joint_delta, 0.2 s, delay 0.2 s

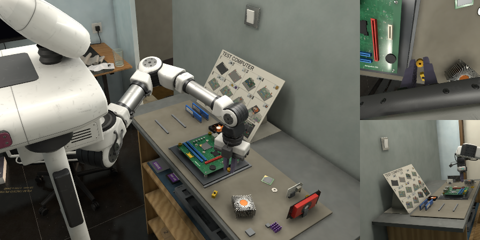R joints -41 108 90 117 74 82 -100, 647 -141 83, 1 0 -100, 42 -91 0, 15. Torso joints 596. Base. Camera 84 -765 827, 42 72 -55, 86 -50 0

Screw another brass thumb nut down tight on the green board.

R409510480599494486102485 B500500500
